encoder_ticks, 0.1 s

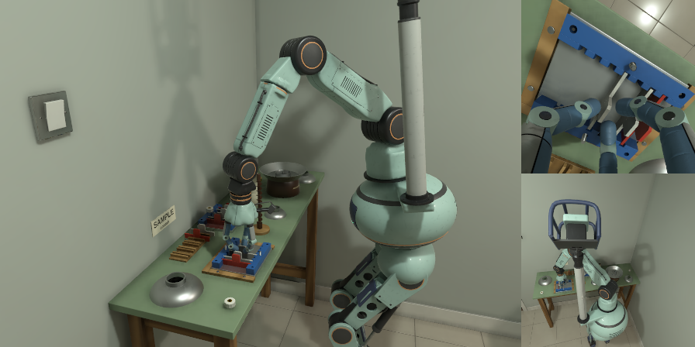R joints -37 41 102 -15 31 -33, 384 300 50, 2 -4 -100, 14 99 -3, 19, tips 0 -18 147, 15 9 146, -15 9 147. Torso joints 265. Base. Camera 126 1280 634, 19 -92 -33, -98 -19 -2
1627,2520,3205,1879,2401,1677,19,0,-18,147,15,9,146,-15,9,147,265,0,0,2048

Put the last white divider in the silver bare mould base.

1628,2513,3207,1882,2407,1673,19,0,-18,147,16,9,146,-15,9,147,265,0,0,2048
